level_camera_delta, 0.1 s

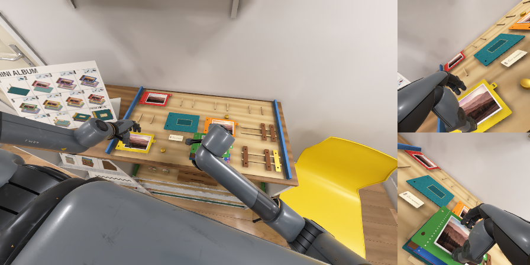R 57 552 322, 0 100 0, 16 0 99, 58, tips 16 9 124, 27 82 124, 6 85 124, -15 78 121. L -302 584 366, 0 100 0, -13 0 -99, 67, tips 17 -5 124, 27 -89 125, 6 -88 125, -16 -88 121. Base. Head 19 56. Camera 645, 0 83 56, 100 0 0

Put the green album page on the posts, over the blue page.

R498506498500500500485t502513499i499492499m500495499r500500500 L500500500500500500501t500500500i500500500m500500500r500500500 B500500500 E501500
